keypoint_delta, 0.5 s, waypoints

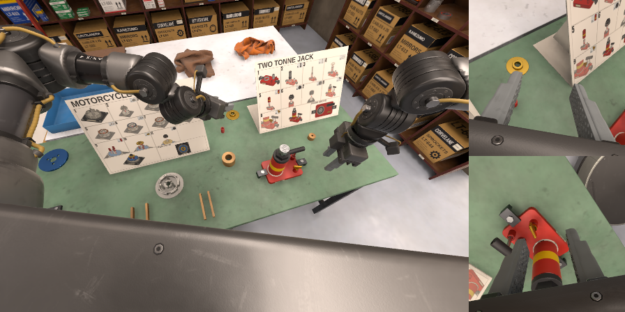R 295 485 271, -12 99 1, -17 -1 -99, 42. L -39 424 460, 43 59 69, 85 1 -53, 54. Base. Camera 669, 0 86 51, 100 0 0

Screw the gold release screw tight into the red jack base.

R503494498500501498500500498 L499501501 B500500500
